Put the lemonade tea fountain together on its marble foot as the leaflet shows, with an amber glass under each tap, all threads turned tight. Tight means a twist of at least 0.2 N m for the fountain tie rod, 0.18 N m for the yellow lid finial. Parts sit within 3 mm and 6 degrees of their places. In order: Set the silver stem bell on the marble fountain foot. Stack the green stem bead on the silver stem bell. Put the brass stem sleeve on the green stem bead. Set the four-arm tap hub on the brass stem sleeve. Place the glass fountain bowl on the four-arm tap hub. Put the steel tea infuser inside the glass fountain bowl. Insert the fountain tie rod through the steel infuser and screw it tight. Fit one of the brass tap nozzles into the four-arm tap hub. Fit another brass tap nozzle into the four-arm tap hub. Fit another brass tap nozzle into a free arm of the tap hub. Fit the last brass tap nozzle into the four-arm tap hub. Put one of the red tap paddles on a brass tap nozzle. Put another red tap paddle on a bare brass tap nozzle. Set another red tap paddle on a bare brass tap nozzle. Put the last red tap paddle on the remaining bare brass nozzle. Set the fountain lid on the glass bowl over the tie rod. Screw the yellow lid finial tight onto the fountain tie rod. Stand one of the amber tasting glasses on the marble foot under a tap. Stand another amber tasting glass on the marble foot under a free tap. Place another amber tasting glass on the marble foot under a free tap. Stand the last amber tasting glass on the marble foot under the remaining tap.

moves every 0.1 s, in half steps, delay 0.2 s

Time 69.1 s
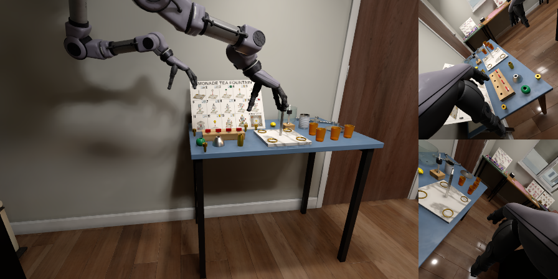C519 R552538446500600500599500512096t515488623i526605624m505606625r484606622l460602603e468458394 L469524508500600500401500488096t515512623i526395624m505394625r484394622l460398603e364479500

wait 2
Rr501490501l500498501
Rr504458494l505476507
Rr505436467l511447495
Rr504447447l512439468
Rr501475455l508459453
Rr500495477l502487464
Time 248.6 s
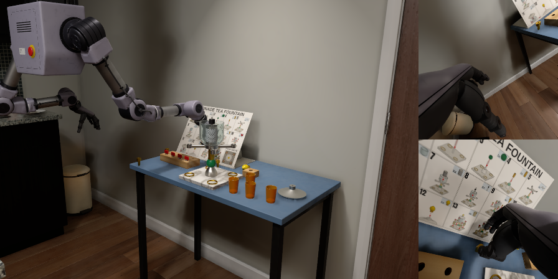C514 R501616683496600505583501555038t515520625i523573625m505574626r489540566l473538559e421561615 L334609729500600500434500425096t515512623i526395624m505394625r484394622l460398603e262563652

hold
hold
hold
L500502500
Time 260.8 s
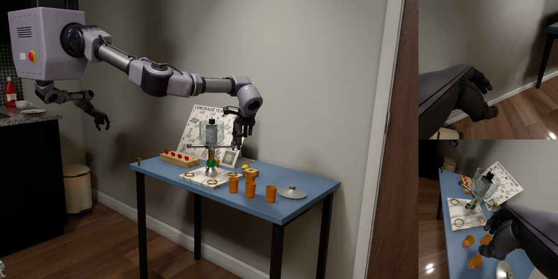C514 R529587578496600503496497600034t514522625i523570625m505571625r489540566l473538560e459523535 L335619795520597483434500425038t515480625i523427626m505426625r489460566l473463560e291554709

hold
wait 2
B500496500
B501488500
B503478501
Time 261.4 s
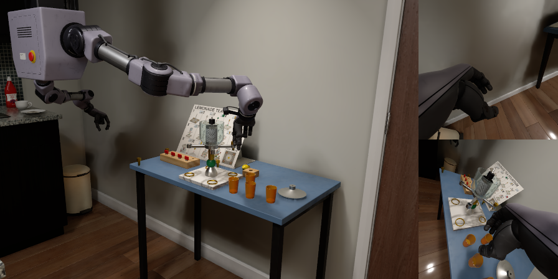C514 R529587577496600503496497600034t514522625i523570625m505571625r489540566l473538560e458522535 L335619795520597483434500425038t515480625i523427626m505426625r489460566l473463560e291554709

B504469501
B504461501
R502498498 B504453501
B505447501
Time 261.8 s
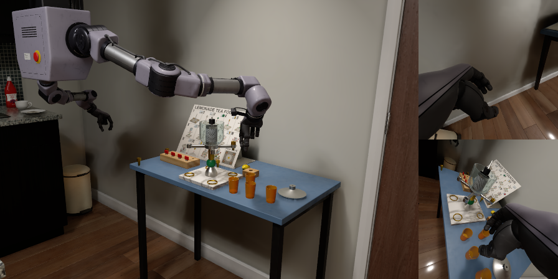C514 R537587572496600503496497600034t514522625i523570625m505571625r489540566l473538560e465522531 L343619789520597483434500425038t515480625i523427626m505426625r489460566l473463560e297554705

B507441501
B507436501
B507433501
B507429501
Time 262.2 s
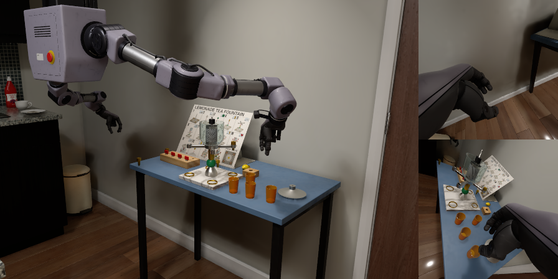C514 R556587559496600503495497600034t514522625i523570625m505571625r489540566l473538560e483522518 L361619776520596483435500424038t515480625i523427626m505426625r489460566l473463560e315554692

B508427502
B508428502
B508428502
B507430501
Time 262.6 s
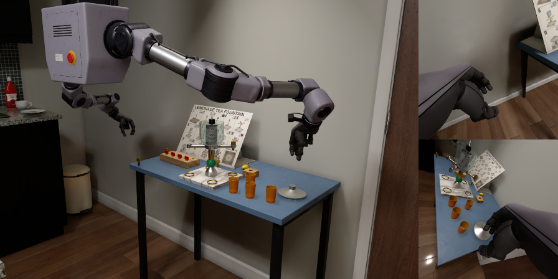C514 R581586543496600502495497600034t514522625i523570625m505571625r489540566l473538560e507522502 L385619759520597483435500424038t515480625i523427626m505426625r489460566l473463560e338554675

B507434501
B507439501
B506444501
B505450501
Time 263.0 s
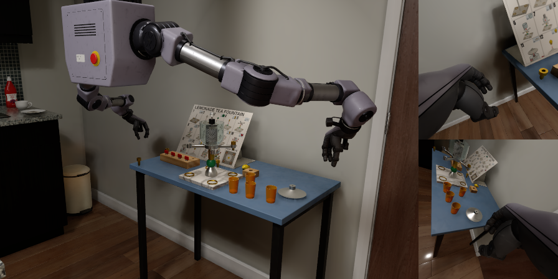C514 R605586527496600502495497600034t514522625i523570625m505571625r489540566l473538560e532522486 L408620742520597483435500424038t515480625i523427626m505426625r489460566l473463560e362554658

B504457501
B504465501
B503473501
B502482500
